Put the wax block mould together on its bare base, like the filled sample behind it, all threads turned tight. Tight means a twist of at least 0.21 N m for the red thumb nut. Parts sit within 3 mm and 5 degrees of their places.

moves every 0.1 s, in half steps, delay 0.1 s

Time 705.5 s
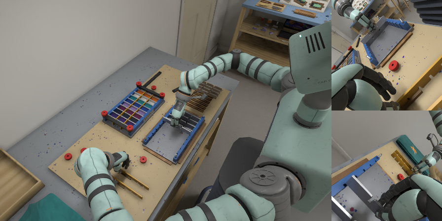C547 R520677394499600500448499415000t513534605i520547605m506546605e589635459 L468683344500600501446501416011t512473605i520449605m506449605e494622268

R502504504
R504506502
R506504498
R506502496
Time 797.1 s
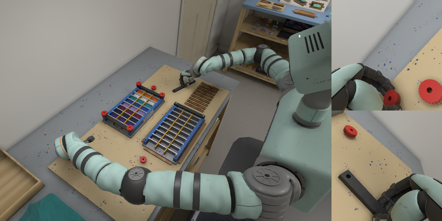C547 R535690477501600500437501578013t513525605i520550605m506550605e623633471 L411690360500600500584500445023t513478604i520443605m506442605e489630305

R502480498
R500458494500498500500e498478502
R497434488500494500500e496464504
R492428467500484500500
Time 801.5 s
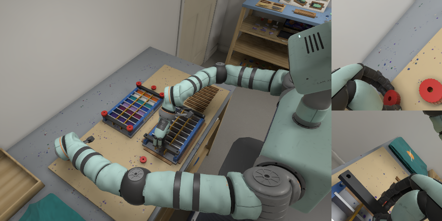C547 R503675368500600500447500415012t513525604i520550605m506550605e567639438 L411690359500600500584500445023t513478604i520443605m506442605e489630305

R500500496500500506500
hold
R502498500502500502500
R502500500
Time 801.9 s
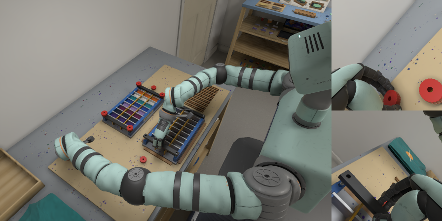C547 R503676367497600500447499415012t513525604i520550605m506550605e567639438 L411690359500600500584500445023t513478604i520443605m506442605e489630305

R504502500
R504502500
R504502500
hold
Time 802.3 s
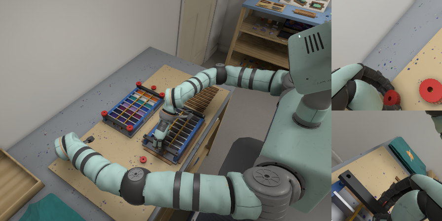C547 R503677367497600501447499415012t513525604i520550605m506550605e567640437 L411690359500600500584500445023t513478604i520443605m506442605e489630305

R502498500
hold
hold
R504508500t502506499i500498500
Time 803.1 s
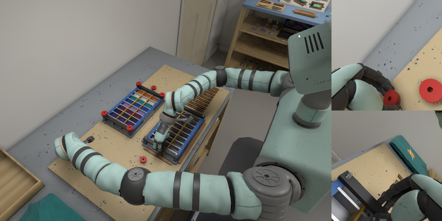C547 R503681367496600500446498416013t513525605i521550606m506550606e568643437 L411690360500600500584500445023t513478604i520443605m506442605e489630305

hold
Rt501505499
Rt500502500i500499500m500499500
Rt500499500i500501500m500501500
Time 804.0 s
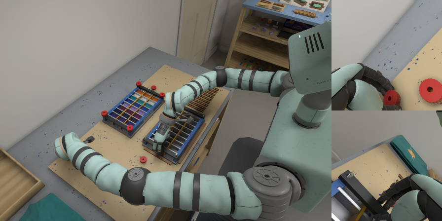C547 R503681367496600500446498416018t513523605i521553606m506554606e568643437 L411690359500600500584500445023t513478604i520443605m506442605e489630305

Rt501495500i500503500
Rt500501500i500503500m500502500
Ri499501500m500501500
R502498500t499503500i499500499
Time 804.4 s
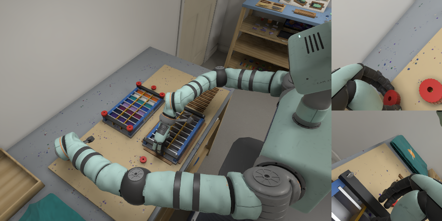C547 R503682367496600500446498416025t513519605i521557606m506557606e569643437 L411690359500600500584500445023t513478604i520443605m506442605e489630305

hold
Lt499495499
hold
R504492502t500498500i500503500m500503499
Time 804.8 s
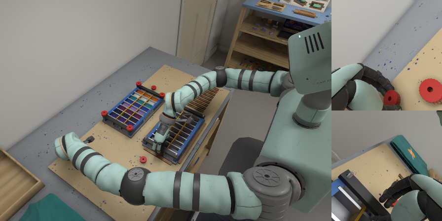C547 R503682367496600500446498416023t513521605i520557605m506557606e568643437 L411690359500600500584500445023t513478604i520443605m506442605e489630305

R501468510t500493499i500507500m500507499 L506494498
R500446524500504500500t500494500 L506490498
R498454554500510500500 L506486500
R494470582500516500500 L508482503
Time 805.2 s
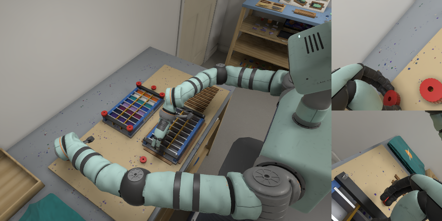C547 R502675371496600500444498417035t513516604i520563605m506563605e570638441 L411689359500600500584500445023t512478604i520443605m506442605e489629304

R493486596500520498500 L522470506500504500500
R493496600500520498500 L541462509500512500500e495464462
R491498600500518500500 L571466515500522500500
R491498600500518500500 L597474521500530500500t501494499
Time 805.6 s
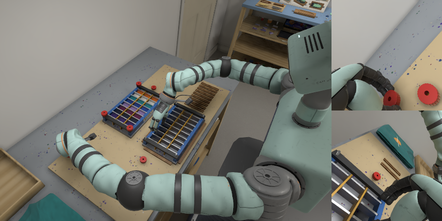C547 R500672392497600500433498426036t513515605i520564605m506564605e578637451 L417684361499600500580501440023t512478604i520443605m506442605e488622295

R491496598500520498500 L607478524500532498500
R493498598500520498500 L606482526500534498500
R491498600500520500500 L606482526500534498500
R491498600502520500500 L604482525500534498500
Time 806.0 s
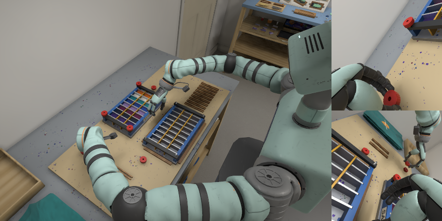C547 R498672414498600500423499437036t513515605i520564605m506564605e584636456 L439680366499600500563501422023t512478604i520443605m506442605e490616284

R491498600502520500500 L604482525500534498500
R491498598500518500500 L606480526500534498500
R491498598500518498500 L606480526500534498500
R491498596500520498500 L604482525500534498500e500490504
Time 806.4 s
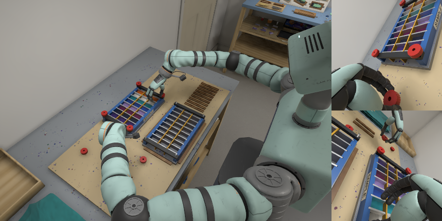C547 R495673439500600500413499450036t513515605i520564605m506564605e587635458 L465676372499600500538501408023t513478604i520443605m506442605e491614280

R491498596502520500500 L604482525500534498500e499488508
R491500598502520500500 L602484525500532498500
R491512592500518500500 L581496520500526498500
R492532580500516500500 L555510512500518498500
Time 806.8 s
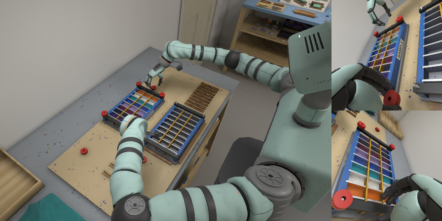C547 R493673459500600499407500462036t513515605i520564605m506564605e585634457 L483674376499600501518501402023t513478604i520443605m506442605e490612281

R494550554502512500500 L528510506500510500500
R496556526 L510502501
R499534508502502500500
R502508498502502500500 L502496498500500498500
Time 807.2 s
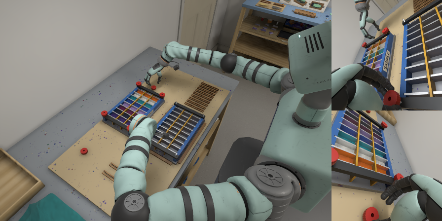C547 R492684469500600499405500468036t513515605i520564605m506564605e582638454 L488676377499600500512500401023t513478604i520443605m506442605e490613282

R504498496
L504496500
hold
hold
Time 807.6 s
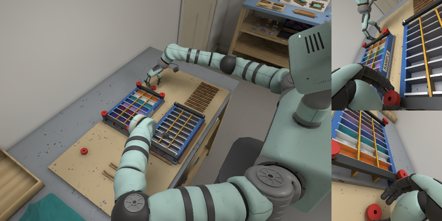C547 R492685469500600500405500469036t513515605i520564605m506564605e582638454 L489675377500600500512500401023t513478604i520443605m506442605e490613282

hold
L500498500t502494499m499503499
R502494496
hold
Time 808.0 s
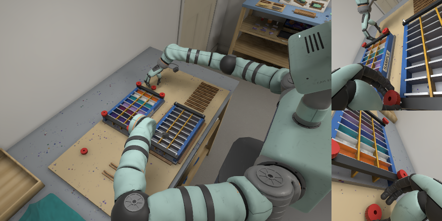C547 R492685469500600500405500469036t513515605i520564605m506564605e582638454 L488676377500600500512500401022t514478604i520443605m505442605e490613282

hold
hold
R506508496 L502498500
R510520497 L500498500498502500500
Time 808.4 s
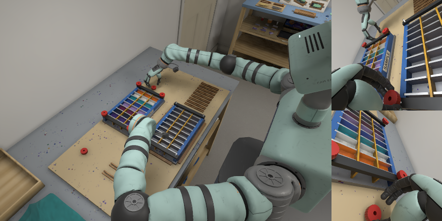C547 R492686469500600500405500469036t513515605i520564605m506564605e582638454 L488676377500600500512500401022t514478604i520443605m505442605e490613282

R508520499 L502500500498514500500
R504514500 L502500500500526500500t499495499
R502506498 L502502500500530500500
L502504498500530500500
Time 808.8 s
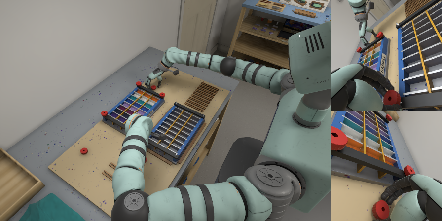C547 R492690469500600500405500469036t513515605i520564605m506564605e582640453 L488676378500600499496499400023t513478604i520443605m505442605e490615283

L502502498500532500500
R504496498 L502502498500532500500
L502502498500532500500
L502502498500532500500
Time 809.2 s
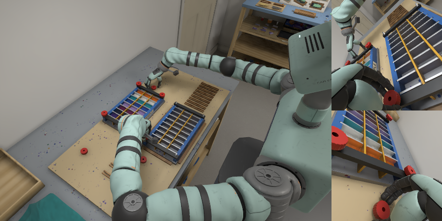C547 R492690469500600500405500469036t513515605i520564605m506564605e582640453 L488678377500600499472500404023t513478604i520443605m505442605e489619285

L500500500500530500500
L500500500500528500500
L502500498500518502500
hold
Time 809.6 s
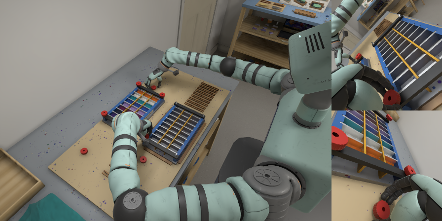C547 R493690469500600500405500469036t513515605i520564605m506564605e582640453 L488678378500600500453500412022t514478604i520443605m505443604e489622287

L502498498500500500500
hold
Lt499496499m500502500
Lt500499500i500501500m500501500
Lt500501500i500499500m500499500
Lt500501500
Lt500502500i500498500m500498500
Lt500503500i500497500m500497500
hold
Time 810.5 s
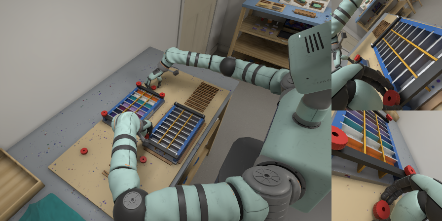C547 R492690469500600500405500469036t513515605i520564605m506564605e582640453 L488678377500600500453500412026t514480605i520441605m505441605e489622287

Lt500503500i500499500m500499500
Li500499500
Lt499501500
Lm500499500
hold
L502498500
Rt500504500i500498500m500498500
Rt500507500i500495500m500496500
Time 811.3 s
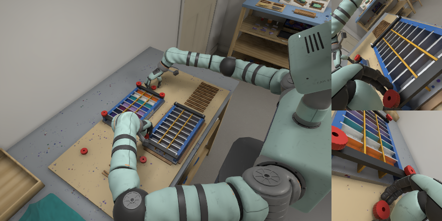C547 R492690469500600500405500469035t513516605i520563605m506564605e582640453 L488678378500600500453500412032t513483605i520439605m505438605e489622287

Rm500496500
Rt500505500i500495500m500496500
Rt500505500i500495500m500496500
Rt500502500i500495500m500496500
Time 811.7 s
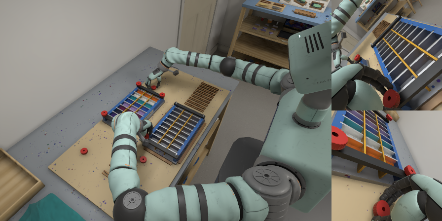C547 R492690469500600500405500469024t513522605i520558606m506558605e582640453 L488678378500600500453500412032t513483605i520439605m505438605e489622287

Ri500499500m499500500
Rt501506498i500499499m500499499
Rt501508498i500498499
Rt501508498i500496499m500497499
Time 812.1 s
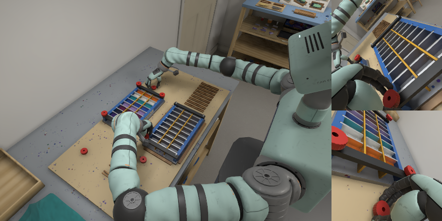C547 R492690469500600500405500469023t513523604i520558605m506559605e582640453 L488678378500600500453500412032t513483605i520439605m505438605e489622287

Rm500496499
hold
Ri499496499
hold
R504494498
R504492498
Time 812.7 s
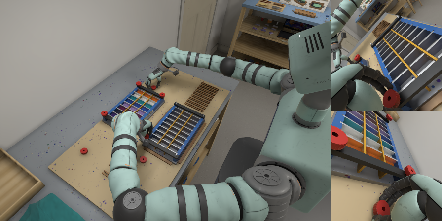C547 R492690469500600500405500469022t513523604i520557605m506558605e582640453 L488678378500600500453500412032t513483605i520439605m505438605e489622287

R502488498
R502480498
R504456496
R507436492502496502500
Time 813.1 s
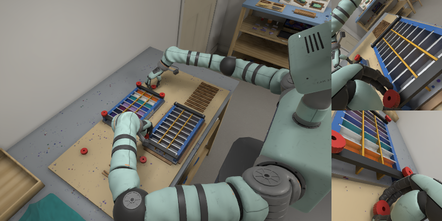C547 R492685469500600500405500469022t513523604i520557605m506558605e583638454 L488678378500600500453500412032t513483605i520439605m505438605e489622287

R524436478500484502500 L502496498
R541448465500474500500
R545468457500470500500
R541484453498468500500
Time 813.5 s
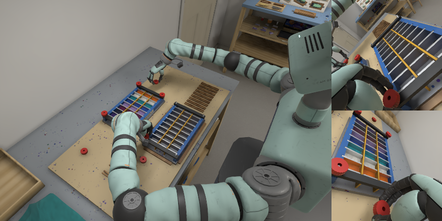C547 R498675463499600501410500456022t513523604i520557605m506558605e590636460 L488678377500600500453500412032t513483605i520439605m505438605e489622287

R537492453498466498500e514502507
R535494452498466498500e510500505
R535496452498466500500
R535496452498464500500
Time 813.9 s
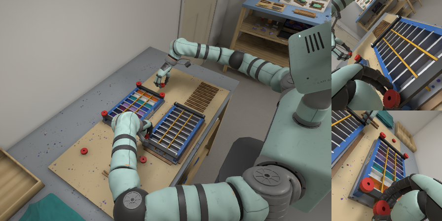C547 R506673453500600501424500435022t513523604i520557605m506558605e595637462 L488678378500600500453500412032t513483605i520439605m505438605e489622287

R535494452500464500500
R535496452500466500500
R535496452498466498500
R533496452498466498500
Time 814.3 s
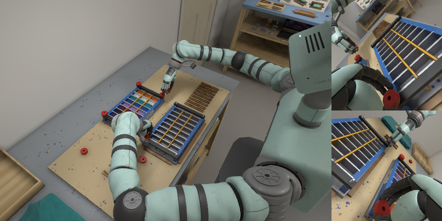C547 R513673443499600501443500418022t513523604i520557605m506558605e597638463 L488678378500600500453500412032t513483605i520439605m505438605e489622287

R533496452498466500500
R533496454498468500500
R527506464498474498500
R518516475500482498500t499507498
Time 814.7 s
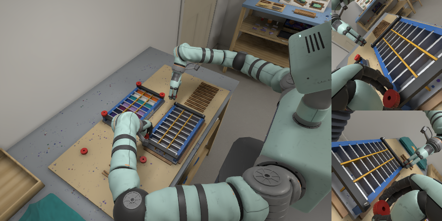C547 R520673433499600500465500406022t513523604i520557605m506558605e597639463 L488678378500600500453500412032t513483605i520439605m505438605e489622287

R509512487500492500500
hold
hold
hold
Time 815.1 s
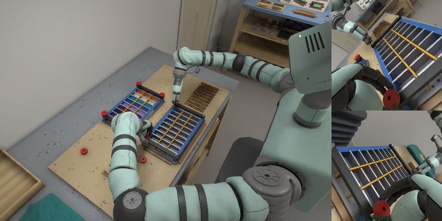C547 R521675431500600500470500405022t512523604i520557605m506558605e597640462 L488678378500600500453500412032t513483605i520439605m505438605e489622287

hold
hold
R502498500t501507499
hold
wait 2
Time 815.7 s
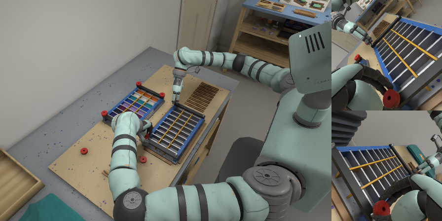C547 R521675431500600500470500405022t512523605i520557605m506558605e597640462 L488678378500600500453500412032t513483605i520439605m505438605e489622287

R504498502500498500500
R506496506498498500500
R504498504
R502500498500502500500
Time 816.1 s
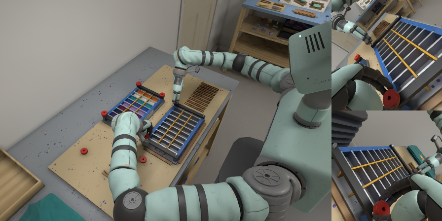C547 R522675432500600499471499404022t512523605i520557605m506558605e597641462 L488678378500600500453500412032t513483605i520439605m505438605e489622287

R502500496500514500500
R502502498500526500500
R502502500500530500500
R502500500500532500500
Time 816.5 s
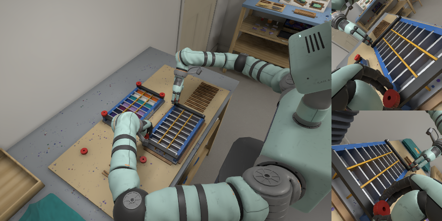C547 R522676432500600499456499410022t512523605i520557605m506558605e601641464 L488678377500600500453500412032t513483605i520439605m505438605e489622287

R502502498500532500500
R502504498500530502500
R500502498500532502500
R500500498500532500500
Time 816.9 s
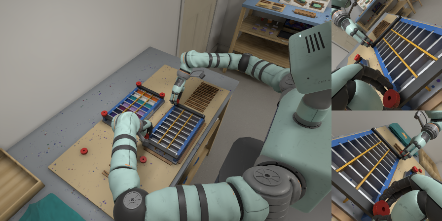C547 R522678432500600499435499424022t513522605i520557605m506558605e606642465 L488678378500600500453500412032t513483605i520439605m505438605e489622287

R500498498500530500500
R500498498500528500500
R500498498500518500500t502508498
hold
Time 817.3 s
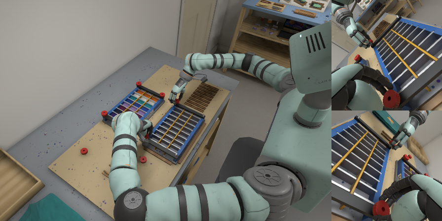C547 R522678431500600499422499438022t513522605i520557605m506557605e609641466 L488678378500600500453500412032t513483605i520439605m505438605e489622287

hold
Rt501506499i499497500m500499500
Rt500502500i500499500
Rt499500500i500501500m500501500
Rt500499500m500501500
Rt500498500i500502500m500502500
Rt500498500i500503500m500503500
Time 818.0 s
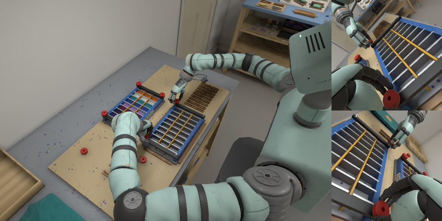C547 R521678431500600499422499438026t513520605i520558605m506559605e609641466 L488678378500600500453500412032t513483605i520439605m505438605e489622287

Rt500497500i500503500m500503500
Rm500501500
hold
Rm500501500
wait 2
R496498496502502500500i500501500 L506496506
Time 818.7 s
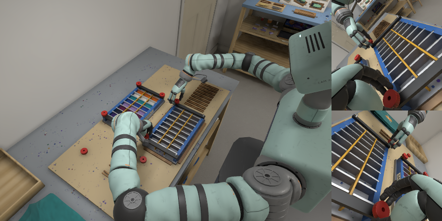C547 R521678431500600499422499438032t513517605i520561605m506562605e609641466 L488678378500600500453500412032t513483605i520439605m505438605e489622287

R491498489 L507496515
R495498484 L499496516
R503496480t500502499 L493496516502502500500
R502496472 L490498525
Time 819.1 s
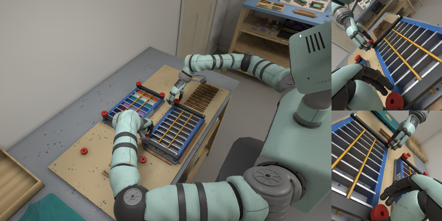C547 R520678429500600500421500439037t512513605i520562605m506562605e607641466 L488678380500600500453500412036t513487605i520439605m505438605e489623291

R502498470t501506499 L488498525t500495499
R536498499t501508499 L471496482t500493499e500498496
R568496531t500508499 L456496441
R538494527t500502500 L487496457t500499500
